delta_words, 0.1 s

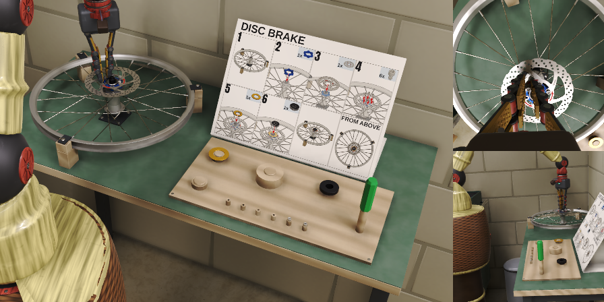R -275 844 1347, 0 100 0, 95 0 31, 12. Base. Camera 969, 3 63 78, 100 -4 0

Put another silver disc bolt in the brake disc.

R up 3 open 11 B500500500
